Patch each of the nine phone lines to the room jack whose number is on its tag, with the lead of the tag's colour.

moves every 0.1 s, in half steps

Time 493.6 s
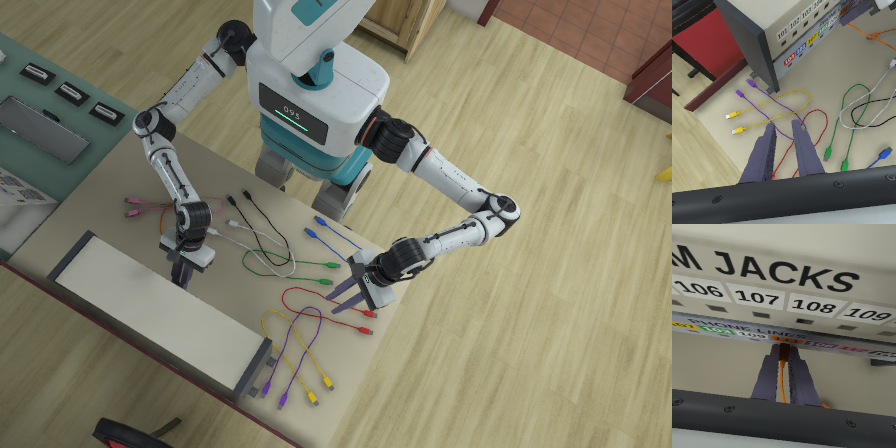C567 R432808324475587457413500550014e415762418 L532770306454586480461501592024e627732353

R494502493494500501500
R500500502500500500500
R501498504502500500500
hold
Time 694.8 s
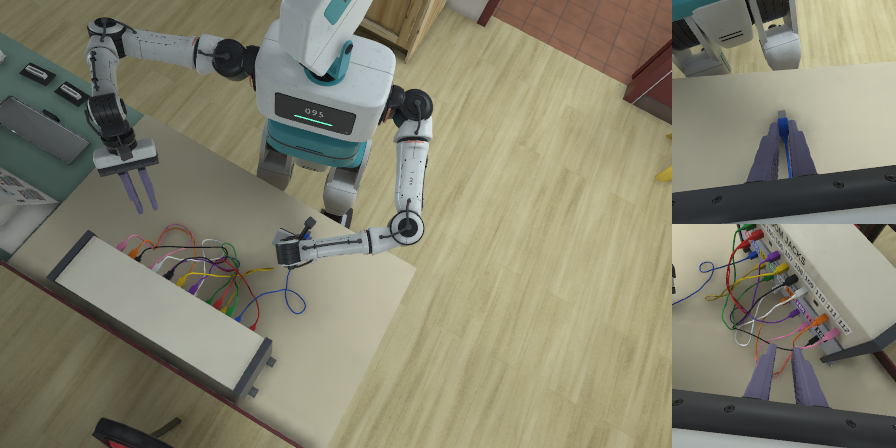C567 R417770364517587453406500467024e387736465 L520827369521586546591500458014e578756352

L494418493500480500500e520458489
L492404494502462500500e534454489
L487402491502444500500e552458493
L485410491502430500500
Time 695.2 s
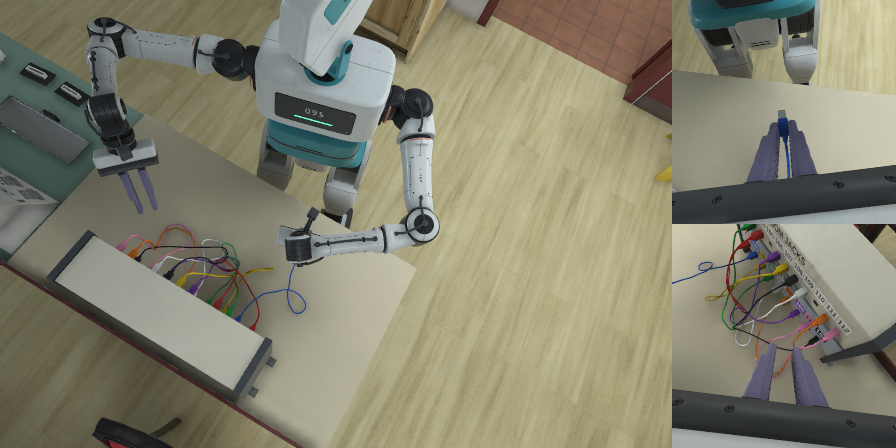C567 R417770364517587453406500467024e388736465 L518808367508587549599500483014e585747350

L482418486502422500500
L480426476500422500500
L477438465500422500500e558468508
L473446457502422501500
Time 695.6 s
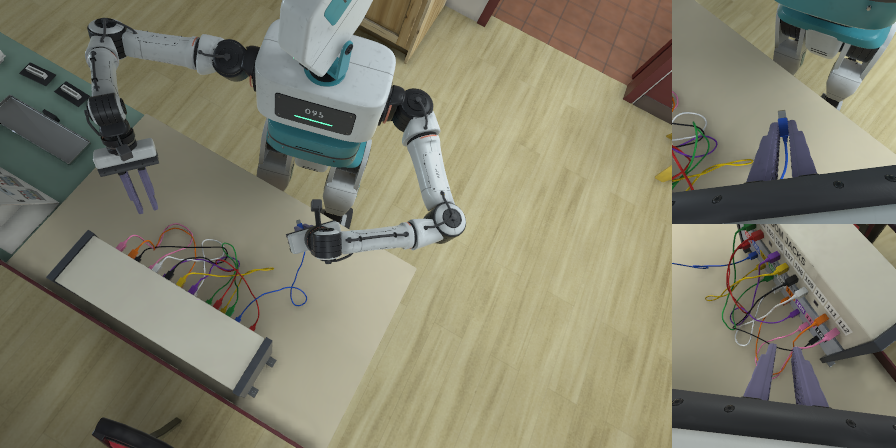C567 R417770364517586453406500467024e387736465 L513791362480587545591500541014e599741351

L473454449502422501500
L474458445500422500500
L473464441500422500500
L472468439500422500500e520468507
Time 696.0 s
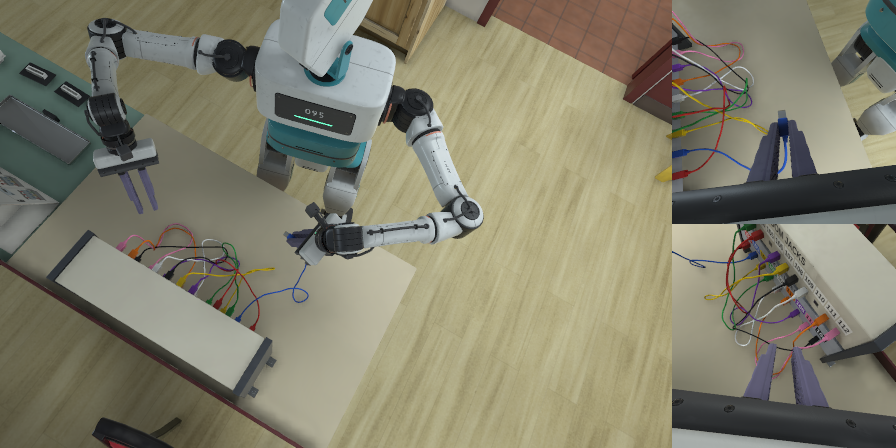C567 R417770364517587453406500467024e388736465 L507782350457587526553500585014e607736353

L473472435500422500500e514468505
L475476432500422500500e505468503
L476482430500422500500
L476484430500420500500
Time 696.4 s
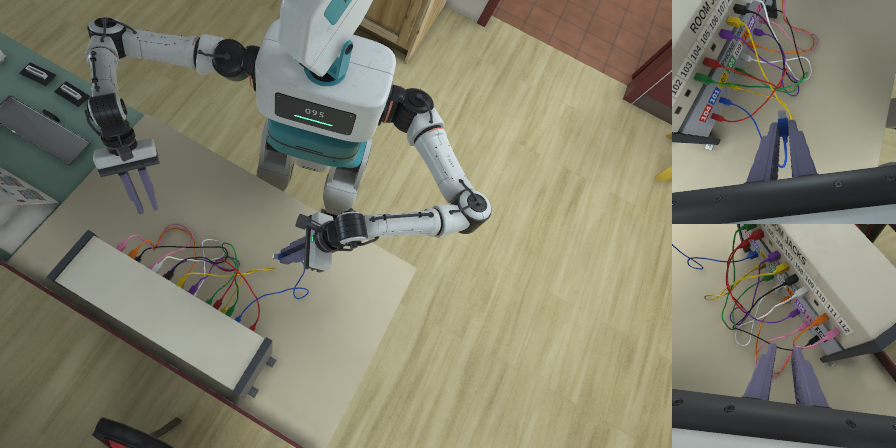C567 R417771364517587453406500467024e388736465 L502777336450587498497500600014e608729353

L475486426500420502500
L476492422500422502500
L475496418500422500500e437468489
L474502416500422500500e421470489
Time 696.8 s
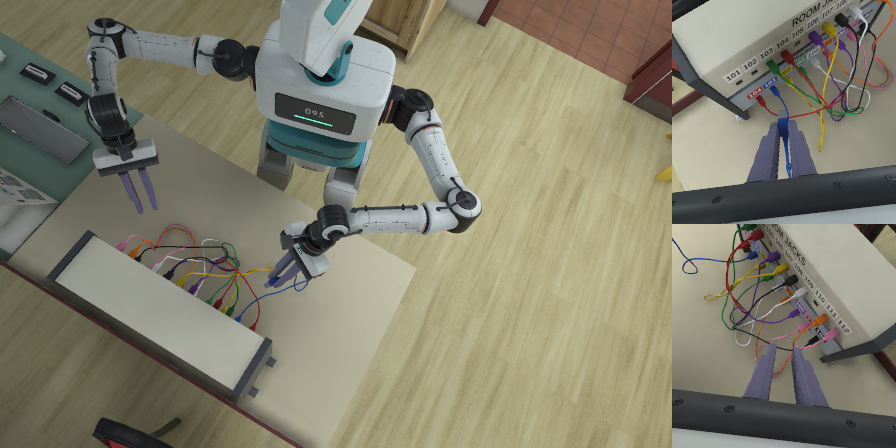C567 R417770364517587453406500467024e388736465 L496775319459587471442500582014e598723351

L474520422500428500500
L475536432498440500500
L478542446498464500500
L482536461
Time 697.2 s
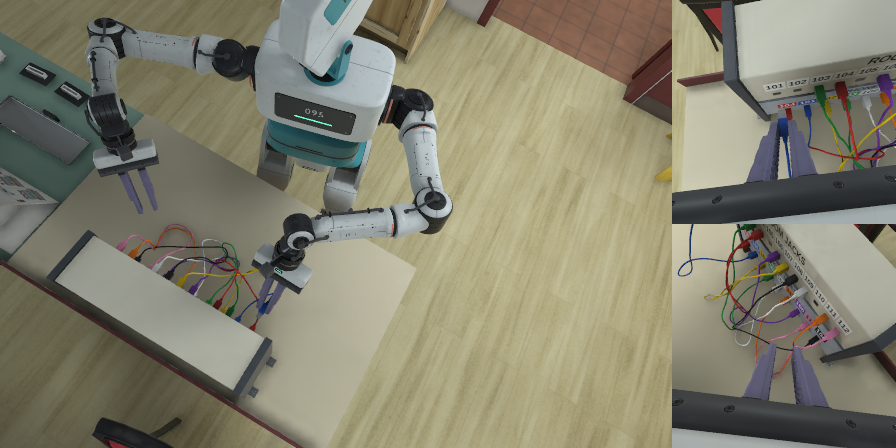C567 R417770364517587453406500467024e387736465 L491781304475586456414500550014e581723350

L491524482
hold
L500500500
hold
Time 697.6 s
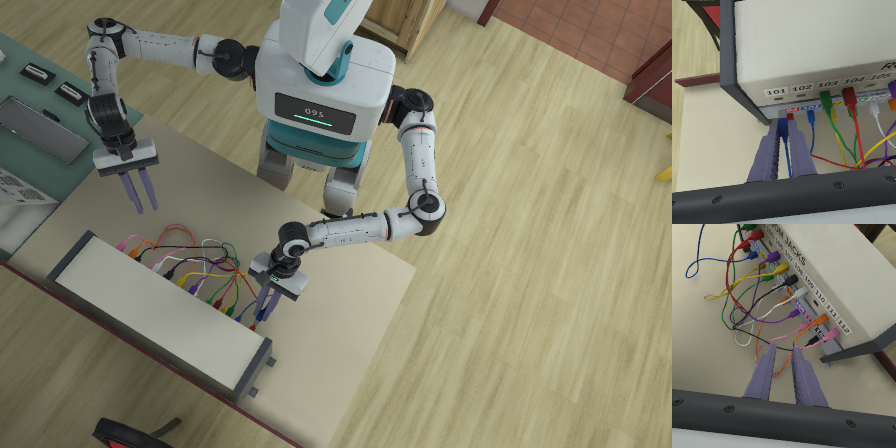C567 R417770364517587453406500467024e388736465 L490784301475586456413500550014e579725349

hold
hold
hold
hold
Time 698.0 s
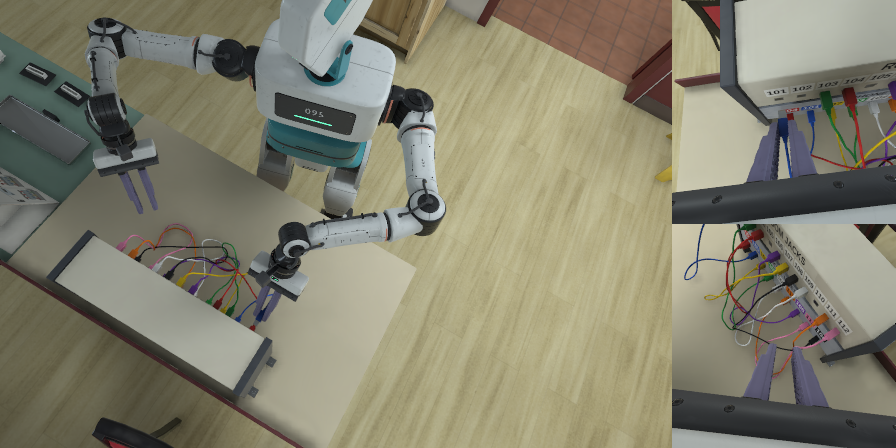C567 R417770364517587453406500467024e387736465 L490784301475586456413500550014e579725349

L495502487
L488502476
L488502476
L489502482
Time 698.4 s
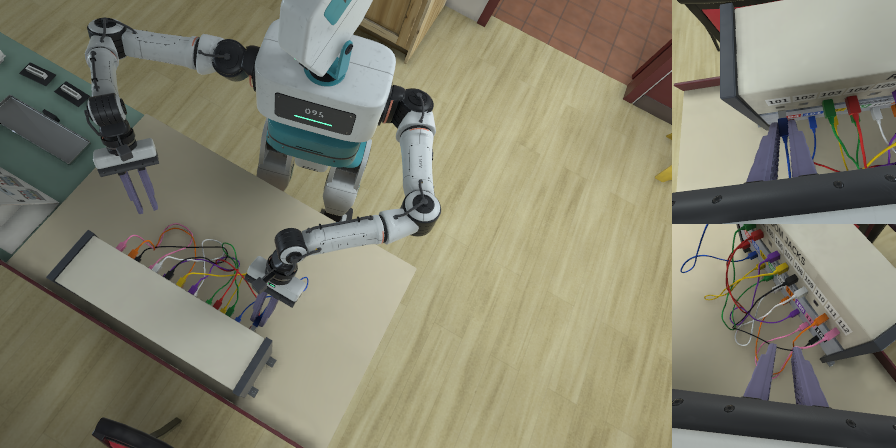C567 R417770364517587453406500467024e387736465 L488784297475586456413500550014e576726349

L492500485
L493498487
L493500489
hold
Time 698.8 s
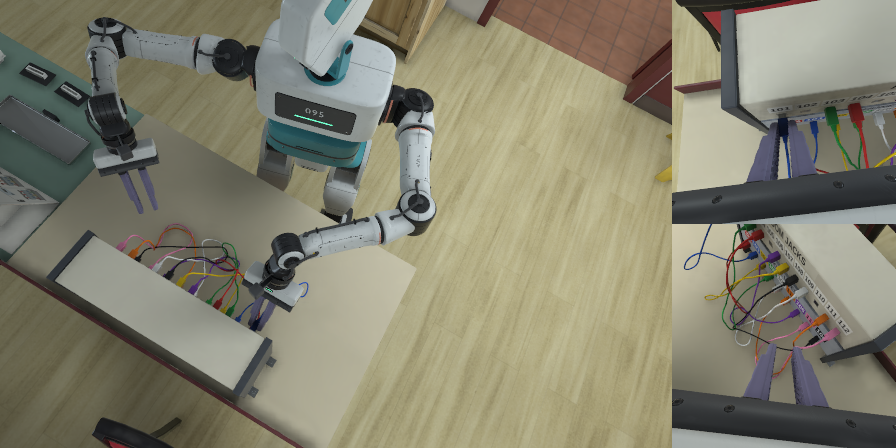C567 R417770364517587453406500467024e388736465 L487784295475587456413500550014e574726350

hold
hold
hold
hold
L491500490499500502500
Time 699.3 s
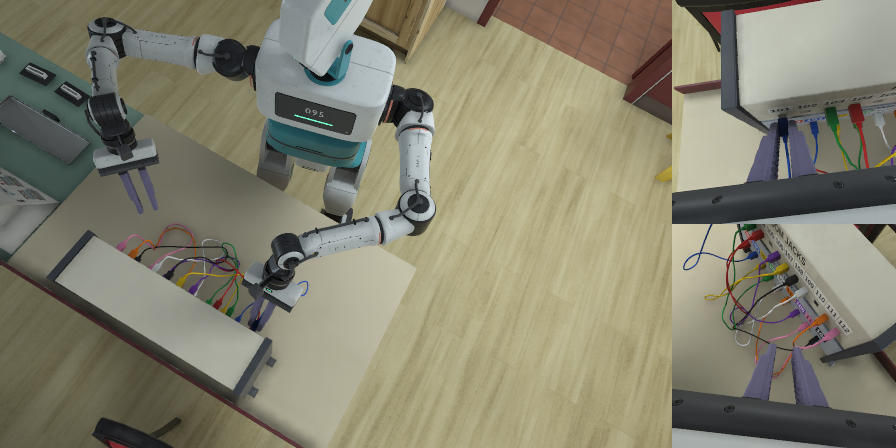C567 R417770364517587453406500467024e387736465 L487784295475587456413500550014e574726350

L487500483
L484500477
R498502499 L483502473495502503500
L484502479491500504500e500498502
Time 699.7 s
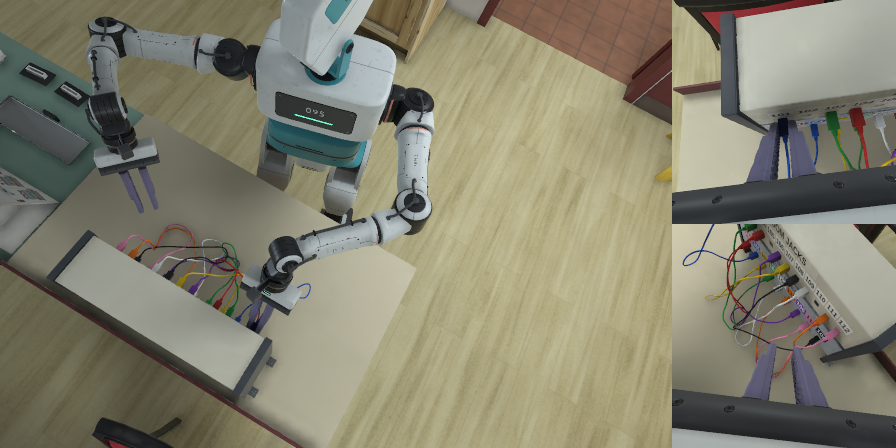C567 R417770364517586452406500467024e388736465 L486784294476587457413500550014e572727350

L487502481489500507500
L491500490493500506500
L498498499499500502500
L498498500
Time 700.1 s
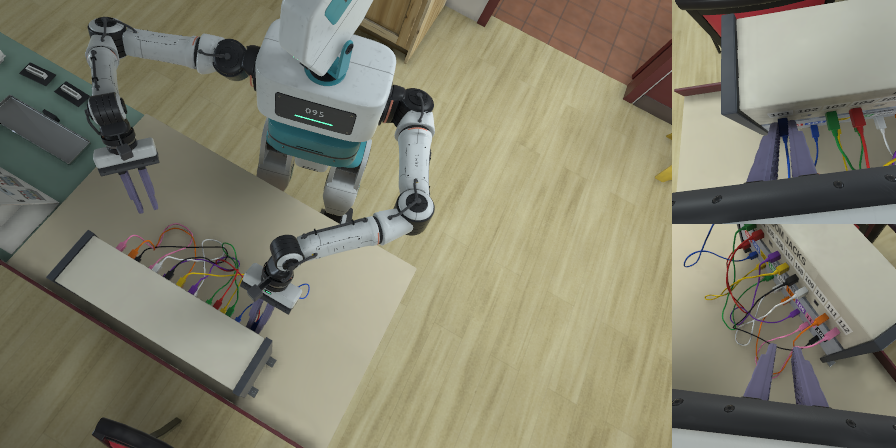C567 R417770364517587453406500467024e388736465 L486784294475586456413500549014e573726350

hold
hold
L496498501500500500500
hold
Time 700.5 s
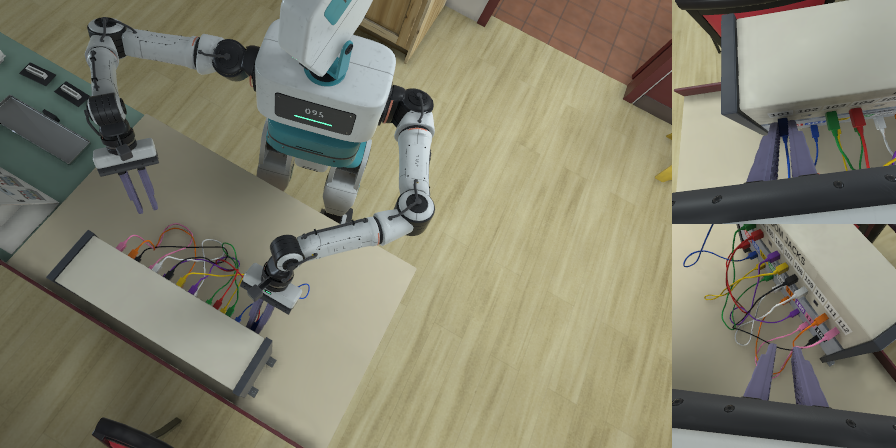C567 R417770364517587453406500467024e388736465 L486784294475586456413500549014e573726350

hold
L498498500500502500510
hold
hold
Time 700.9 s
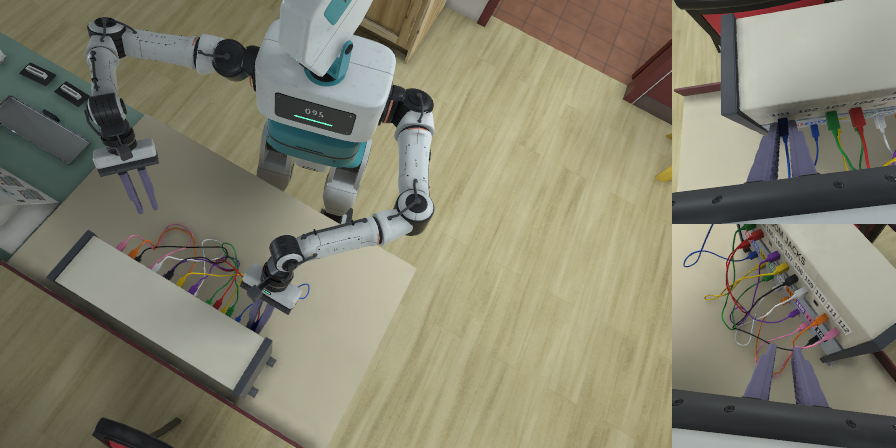C567 R417770364517587453406500467024e388736465 L486784294475586456413501550014e573726350

hold
hold
hold
L502498501
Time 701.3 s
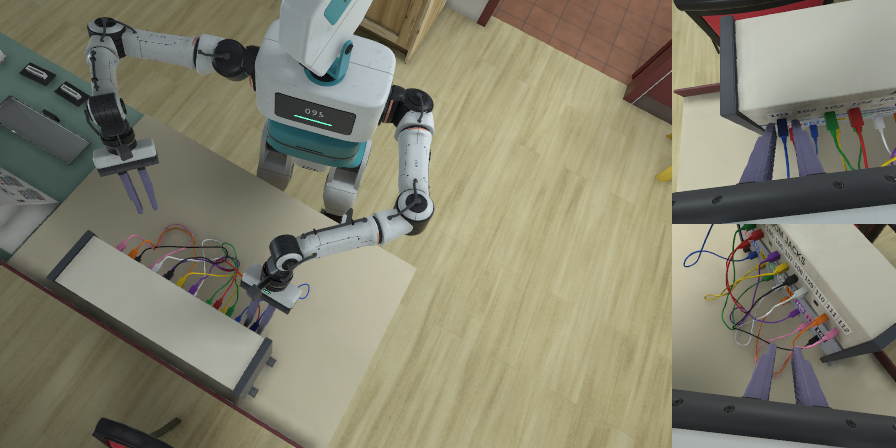C567 R417770364517587453406500467024e388736465 L485784294475586456413500550024e573726350

L507478513
L519454524
L548444535500502500500
L576448540500506500500e592468505
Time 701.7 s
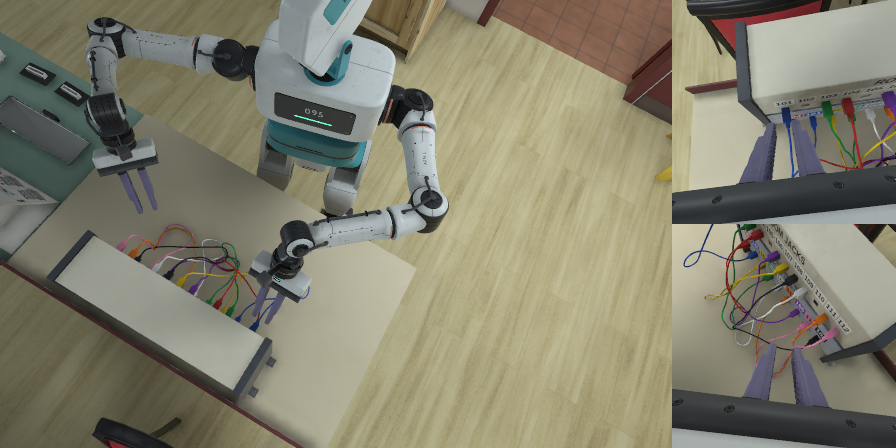C567 R416770364517586453406500467024e388736465 L493774300474586456414500551024e580721350

L603468538500508500500e616480512
L618486534502510500500e627498519
L624496532504510499500e627508530
L623500531502512500500e624512541
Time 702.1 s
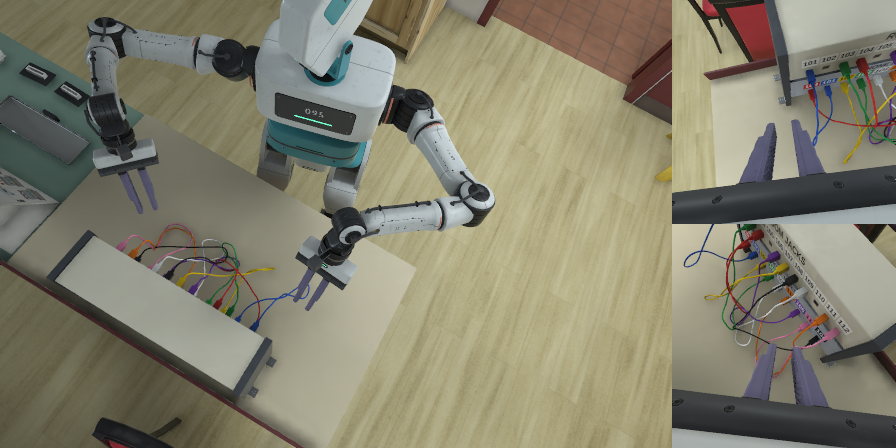C567 R417770364517586453406500467024e388736465 L518771307471586458418500557024e606720354

L623500531502512500500e623516553
L625500530501512498500e615518564
L623500531501514498500e607518574
L623500531501514498500
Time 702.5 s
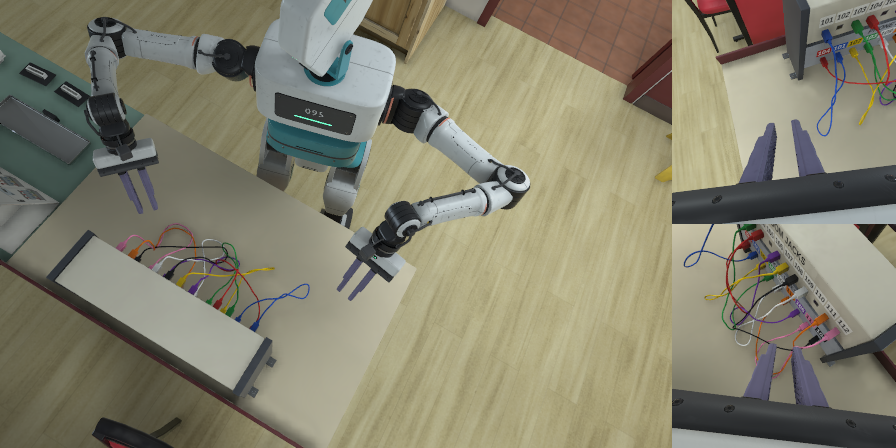C567 R417770364517586453406500467024e388736465 L544770314467586461424500565024e632723368

L625500530502512500500
L623502531504512499500
L621502529501510498500
L612502527501508498500
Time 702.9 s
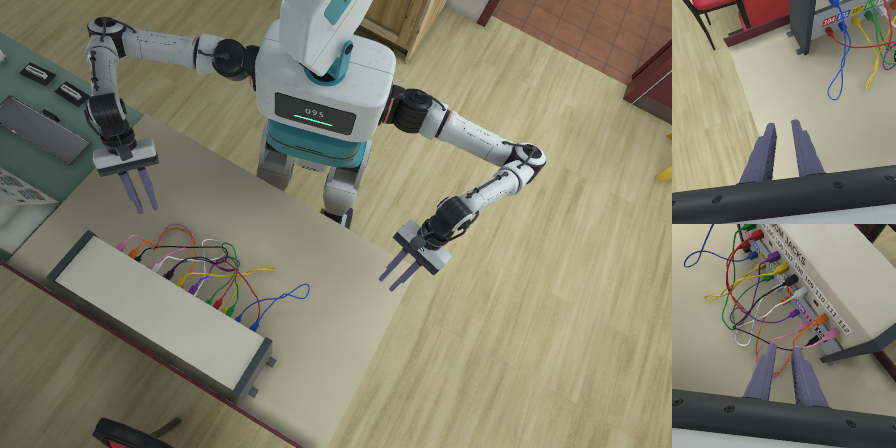C567 R417770364517586453406500467024e388736465 L570770321464586464430500571024e649730389

L590502522501506498500
L564500515502504500500
L531500509
L509502502
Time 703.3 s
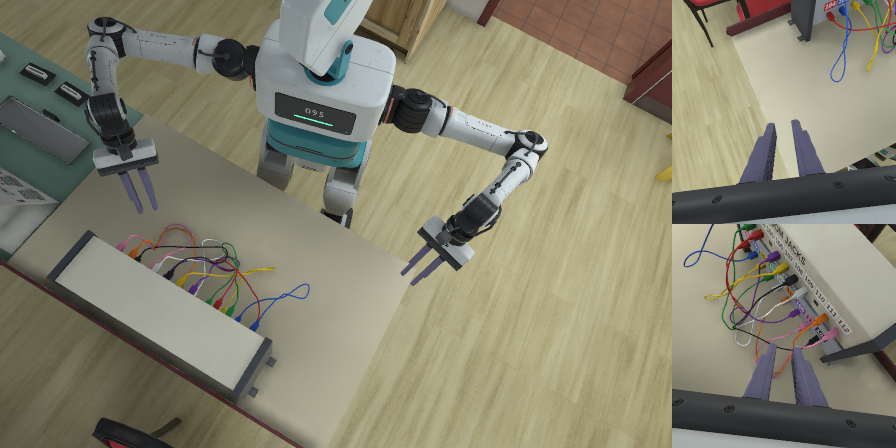C567 R417770364517587453406500467024e388736465 L582770324463586466432499573024e655733401

L502502500500500498500
hold
L500500500
hold
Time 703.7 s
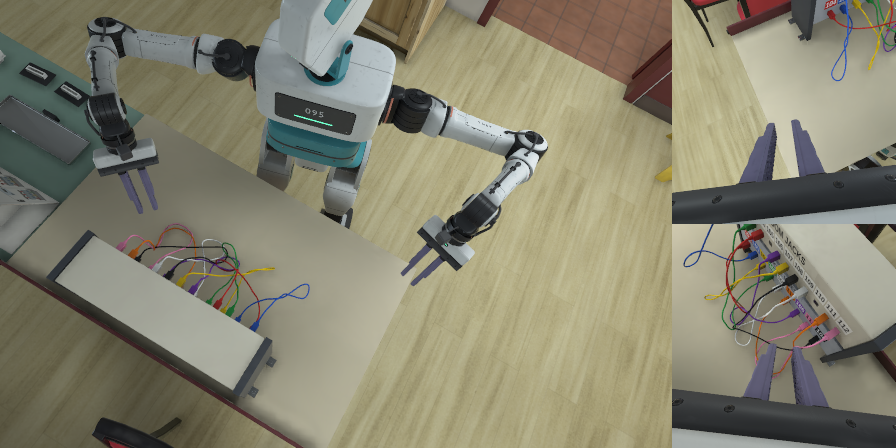C567 R417770364517587453406500467024e388736465 L582770324464587466432500573024e655733401

hold
hold
hold
hold
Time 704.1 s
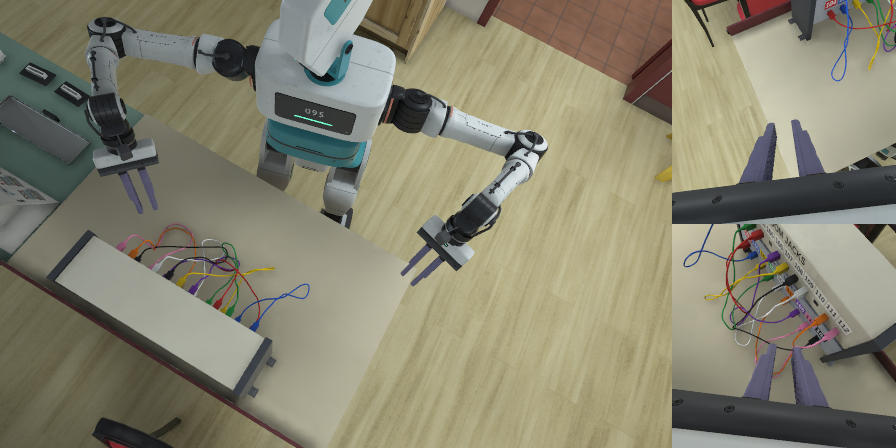C567 R417770364517587453406500467024e388736465 L582770324464587466432500573024e655733400

done
